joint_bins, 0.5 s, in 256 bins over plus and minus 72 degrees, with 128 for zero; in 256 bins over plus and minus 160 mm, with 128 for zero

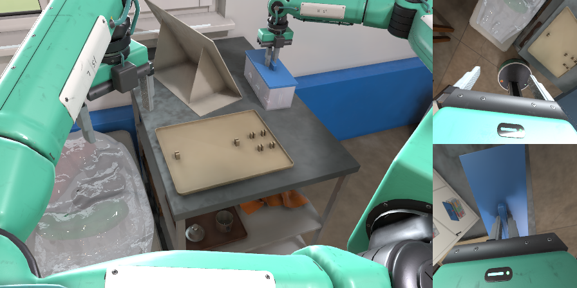R joints 93 52 -99 71 -86 83 -129, 691 -458 918, 0 0 -100, -55 -84 0, 13. L joints 115 51 -91 103 -70 104 -125, 540 266 1159, 0 0 -100, 0 -100 0, 110. Torso joints 601. Base. Camera 128 510 1530, 46 -57 -68, -75 -66 5

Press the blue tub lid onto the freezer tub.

129 129 128 129 128 129 128 0 128 128 128 129 128 128 128 255 129 128 128 128
